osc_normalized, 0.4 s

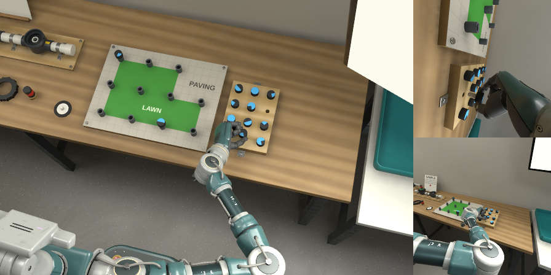R 588 -335 78, 47 -66 -59, 82 58 0, 10, tips 15 30 124, 16 67 125, 7 43 71, -10 40 63, -21 40 57. Base. Camera 85 -434 1489, 31 14 -94, 24 -97 -6

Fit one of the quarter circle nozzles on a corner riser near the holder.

[0.222, 0.373, 0.172, -0.007, -0.006, -0.225, 1.00, 0.000, 0.000, 0.000, 0.000, 0.000, 0.000, 0.000, 0.000, -0.017, 0.000, 0.000, -0.015, -0.003, 0.000, -0.010, 0.000, 0.000, 0.000]
